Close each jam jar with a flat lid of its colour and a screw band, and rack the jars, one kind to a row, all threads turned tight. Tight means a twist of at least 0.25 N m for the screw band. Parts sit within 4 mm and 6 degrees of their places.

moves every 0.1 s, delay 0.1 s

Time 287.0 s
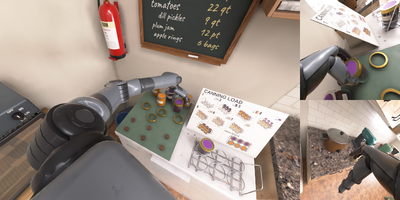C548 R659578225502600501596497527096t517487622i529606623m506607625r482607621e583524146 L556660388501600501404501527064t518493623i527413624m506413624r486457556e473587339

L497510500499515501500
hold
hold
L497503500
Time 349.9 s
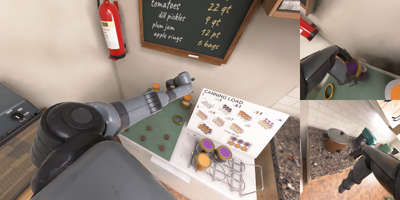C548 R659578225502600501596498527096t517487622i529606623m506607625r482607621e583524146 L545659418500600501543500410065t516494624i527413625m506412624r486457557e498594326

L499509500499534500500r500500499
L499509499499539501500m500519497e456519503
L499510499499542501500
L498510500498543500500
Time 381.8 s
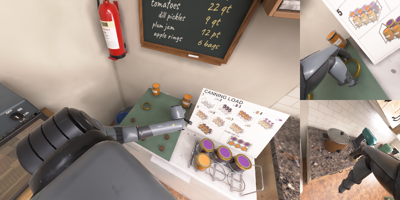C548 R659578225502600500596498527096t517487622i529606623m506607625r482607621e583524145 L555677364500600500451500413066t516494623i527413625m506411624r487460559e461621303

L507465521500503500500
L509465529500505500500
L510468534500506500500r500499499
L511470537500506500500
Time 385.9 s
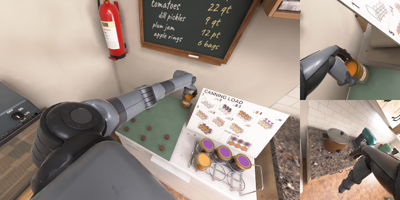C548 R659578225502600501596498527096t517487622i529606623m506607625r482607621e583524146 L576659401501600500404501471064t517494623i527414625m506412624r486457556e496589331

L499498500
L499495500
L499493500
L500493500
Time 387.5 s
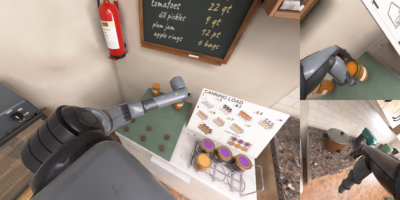C548 R659578225502600500596498527096t517487622i529606623m506607625r482607621e583524145 L554655392501600500459500409064t517494623i527414625m506412624r486457556e467610320

L469500486500462501500
L469500486500462501500
L469501486500462501500
L469501486500462501500
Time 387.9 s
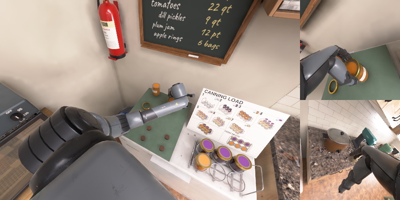C548 R659578225502600500596498527096t517487622i529606623m506607625r482607621e583524145 L540656386501600500515500401064t517494623i527414625m506412624r486457556e468617311

L470500487500462501500
L472501487499465501500
L476501488499470501500t504465494e511503493
L483503492499479502500e508501497
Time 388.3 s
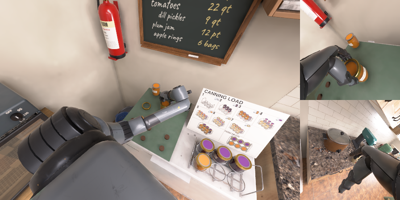C548 R659578225502600500596498527096t517487622i529606623m506607625r482607621e583524145 L528656381502600501562500422064t517494623i527414625m506412624r486457556e471620305

L490505495499487501500e506500498
L497508497
L500510498499501501500
L500508499499512501500
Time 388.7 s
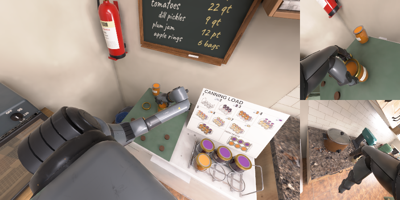C548 R659578225502600500596498527096t517487622i529606623m506607625r482607621e583524145 L525659380501600501570500429064t517493623i527413625m506412624r486457556e473620304

L500507498499523500500
L500508498499533500500
L499508498499539500500e457500499
L499508497499541500500e454496501
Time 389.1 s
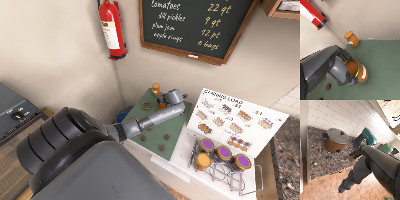C548 R659578225502600501596498527096t517487622i529606623m506607625r482607621e583524146 L526659380501600501526501403064t518493623i527413625m506412624r486457556e459620305

L498508497499541501500e457492503
L498508497498541501500e459488505
L498509498498541500500e461484507
L497509498499541500500e464480510
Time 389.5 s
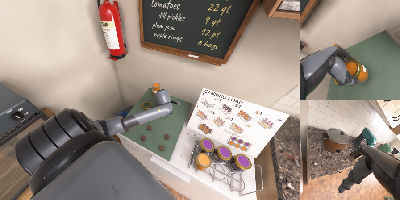C548 R659578225502600501596498527096t517487622i529606623m506607625r482607621e583524146 L526659380500600501473501404064t518493623i527413625m506412624r486457556e442615307

L496509498499540500500e468476515
L496509498498540500500
L496509499498541500500
L496509499498541500500
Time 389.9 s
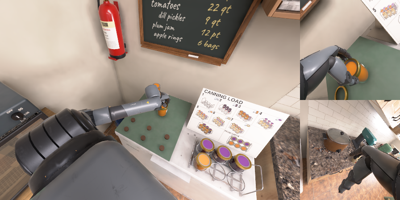C548 R659578225502600501596498527096t517487622i529606623m506607625r482607621e583524146 L525659379500600501423501437064t518493623i527413625m506412624r486457556e430603316

L495509499498540501500
L494510500498540501500t502465495i499518499
L494510501498540501500e513484520
L495509501499539501500
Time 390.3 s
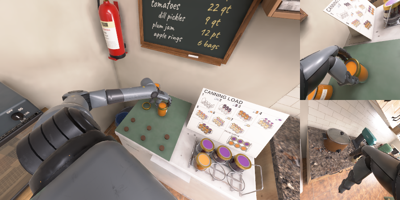C548 R659578225502600501596498527096t517487622i529606623m506607625r482607621e583524146 L525659379500600501400500492064t518493623i527413625m506412624r486457556e431590328

L496509501498535501500
L496509501498522500500
hold
L497508500499502501500
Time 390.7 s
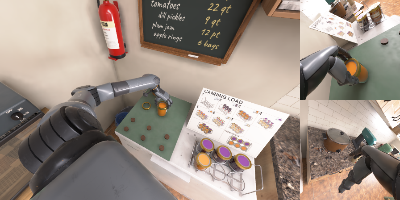C548 R659577225502600501596498527096t517487622i529606623m506607625r482607621e583524146 L524659379501600501403501525064t518493624i527413625m506412624r486457556e437590331

hold
hold
L497501501
L497495501499498501500
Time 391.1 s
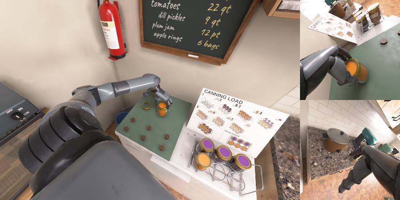C548 R659577225502600501596498527096t517487622i529606623m506607625r482607621e583524146 L524659379501600500403500525064t517493624i527413625m506412624r486457556e437589331

L498494501500486501500
L500493500501473500500
L500495498501465500500
L502496496501460500500e483515479
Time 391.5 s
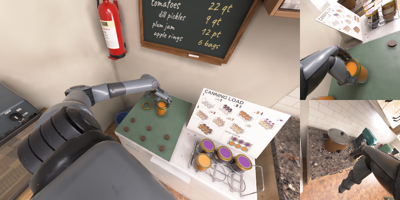C548 R659577225502600500596498527096t517487622i529606623m506607625r482607621e583524145 L523657378499600500400499491064t517494624i527413625m506412624r486457556e430588327

L503497497501456499500e490530472
L503498499501454499500
L503498501501454499500t502465494i499517498
L503498501501454500500
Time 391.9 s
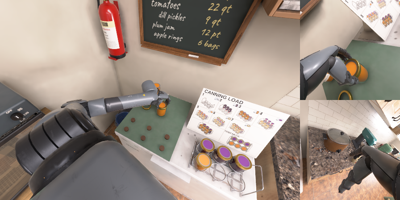C548 R659577225502600500596498527096t517487622i529606623m506607625r482607621e583524145 L524657378500600499428499431064t517493624i527413625m506412624r486457556e429602315

L502498500501454501500
L502497500502454501500
L502497500502454501500
L502498500501454501500
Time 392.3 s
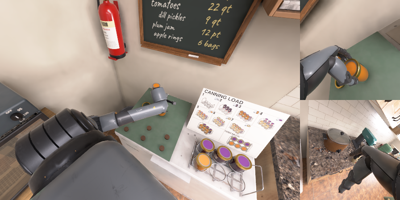C548 R659577225502600500596498527096t517487622i529606623m506607625r482607621e583524145 L525657379501600500489500401064t516494624i527414624m506412624r486457556e443615307

L502498501501454501500
L502498501501455501500
L501499500500457501500e548502502
L501501500500460501500
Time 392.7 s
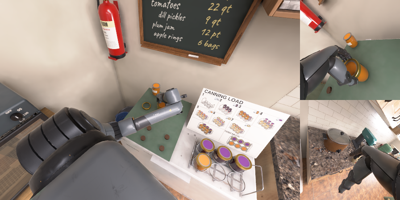C548 R659577225502600500596498527096t517487622i529606623m506607625r482607621e582524145 L525658379501600500554499416064t516494624i527414624m506412624r486457556e464620306

L501505500500474502500
L500509499500492501500
L499507499500509501500
L498507497499522501500
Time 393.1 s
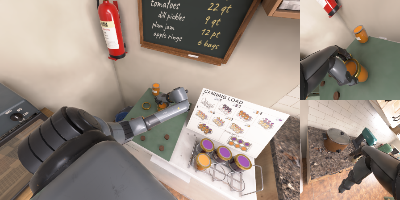C548 R659578225502600500596498527096t517487622i529606623m506607625r482607621e582524145 L525660380500600501568500426064t516493624i527413624m506412624r486457556e469619306

L498507497499532500500
L498507497499538500500e456499500
L498508497499541501500e454494502
L498508497499541501500e456490503
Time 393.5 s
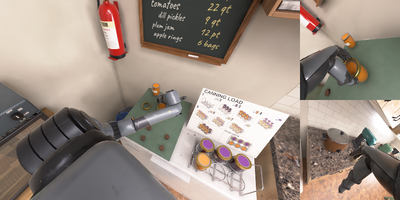C548 R659578225502600501596498527096t517487622i529606623m506607625r482607621e583524146 L525660380500600501521501402064t517493624i527413624m506412624r486457556e453619307

L497508498499541500500
L497508498499541500500
L496508498499541501500
L496508499499541501500
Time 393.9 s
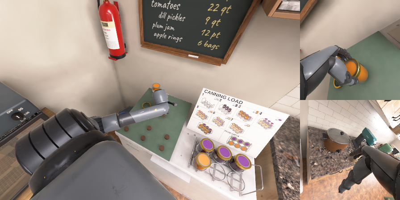C548 R659578225502600501596498527096t517487622i529606623m506607625r482607621e583524146 L525660379500600501461501408064t517493624i527413624m506412624r486457556e437612310

L496508499498541500500
L496508499498540500500e479465524
L496509500499540500500e486461528
L495509500499541500500e495462529
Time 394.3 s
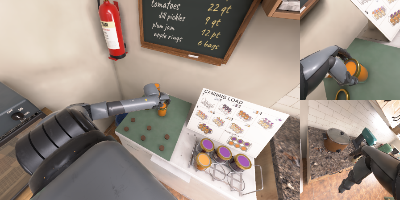C548 R659578225502600501596498527096t517487622i529606623m506607625r482607621e583524146 L525660379500600501415501447064t516494623i527414624m506412624r486457556e429597321

L495509501498540501500e505469526
L495509502498540501500e514481521
L495509502498539501500
L496508501498536500500
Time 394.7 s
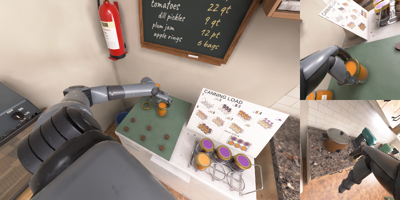C548 R659578225502600501596498527096t517487622i529606623m506607625r482607621e583524146 L524660379500600501400500503064t517493624i527413624m506412624r486457556e433587331

L497508501498524500500
hold
hold
hold
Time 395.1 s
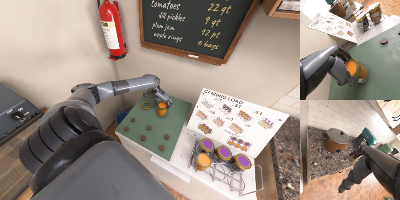C548 R659578225502600501596498527096t517487622i529606623m506607625r482607621e583524146 L524660379501600500403501524064t517493623i527413624m506412624r486457556e437588332

L498501500
L498495500500498501500
L498494501500487501500
L500493500500474500500
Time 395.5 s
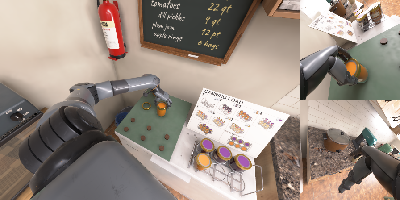C549 R659578225502600500596498527096t517487622i529606623m506607625r482607621e582524144 L523659378499600500401499516064t516493623i527413624m506412624r486457556e434586330

L500495498501465500500e479503486
L502496496501460500500e483524475
L504497497501457499500t504465494i499517499m499518497e491537469
L503498499501455499500
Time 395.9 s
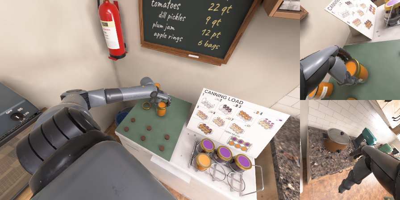C548 R659577225502600500596498527096t517487622i529606623m506607625r482607621e583524145 L524658378499600499409499459064t516493623i527413624m506412624r486457556e428594322

L503498501502454500500
L503498501502454500500
L503497500501454500500
L502497500501454501500
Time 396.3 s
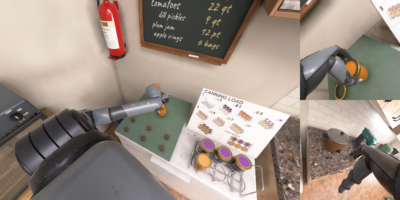C548 R659577225502600500596498527096t517487622i529606623m506607625r482607621e583524145 L525658378501600499456499410064t517493624i527413624m506412624r486457556e435610310

L502498500501454501500
L502498500501455501500
L502498501501455501500
L501498501501455502500e549507500
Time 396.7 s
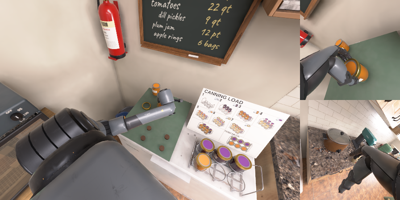C548 R659577225502600500596498527096t517487622i529606623m506607625r482607621e583524145 L525658379501600500524499403064t517493624i527413624m506412624r486457556e454619305

L501499500500457502500
L501500500500460501500
L501505499500474501500
L501509499500492501500
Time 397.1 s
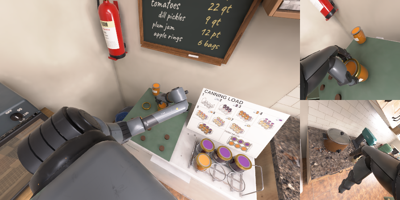C548 R659578225502600500596498527096t517487622i529606623m506607625r482607621e582524145 L525660379501600500571499429064t517493624i527413624m506412624r486457556e471619306

L499507499500510501500
L498507497499524501500
L498508497499534500500e461501499
L498508498499540500500e454498501
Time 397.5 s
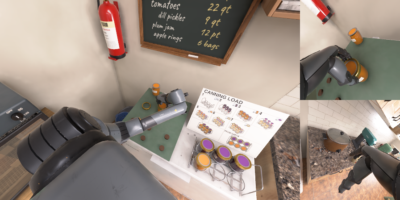C548 R659578225502600501596498527096t517487622i529606623m506607625r482607621e583524146 L526660380501600501547500412064t518493624i527413624m506412624r486457556e462620306

L498508498499543501500e453494502
L497508497499543501500e454490503
L497508497498543501500e457485505
L496508498498543501500e460481508
